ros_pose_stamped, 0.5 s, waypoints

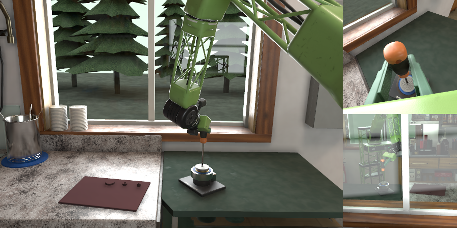R 905 -262 244, 37 -79 -49, -89 -45 4, 33. Base. Camera 69 490 581, 79 -56 -24, -57 -82 1
pose: {position: {x: 0.9052, y: -0.2622, z: 0.2441}, orientation: {x: 0.740, y: -0.446, z: 0.418, w: 0.280}}
gripper: {position: 0.0331}
base: {forward: 0.0000, left: 0.0000, turn_left: 0.000}

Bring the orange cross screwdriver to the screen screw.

pose: {position: {x: 0.9052, y: -0.2635, z: 0.2430}, orientation: {x: 0.679, y: -0.534, z: 0.383, w: 0.326}}
gripper: {position: 0.0000}
base: {forward: 0.0001, left: 0.0001, turn_left: 0.000}
